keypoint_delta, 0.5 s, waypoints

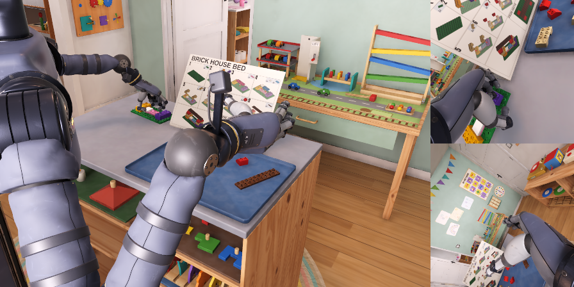R 76 247 623, 0 -3 100, 98 19 1, 96, tips 15 -12 123, 21 106 124, 4 106 125, -13 107 122, -28 104 102. L -245 583 1353, 0 100 -2, -98 0 -20, 28, tips 16 -17 107, 16 -77 108, 6 -44 74, -10 -40 66, -21 -39 60. Base. Camera 1421, 1 47 88, 100 -2 0

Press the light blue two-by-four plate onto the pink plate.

R500500499501501501501501501 L546498362500501538497500466t500499501i500500500m500500499r500500500l501500500 B500500500
